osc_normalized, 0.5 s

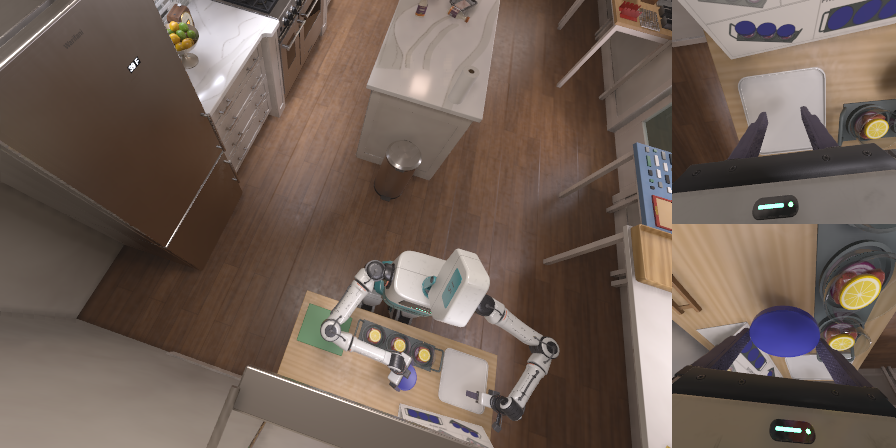R 422 61 188, 17 45 -87, -94 34 -1, 124. L 410 398 212, -1 0 -100, -1 -100 0, 62. Base. Camera 397 -417 1704, -38 -4 -92, -28 96 8

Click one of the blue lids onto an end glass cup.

[-0.651, 0.221, -0.005, -0.001, 0.001, 0.394, -0.61, 0.000, 0.000, 0.000, 0.000, 0.000, 0.000, 0.03, 0.000, 0.000, 0.000]
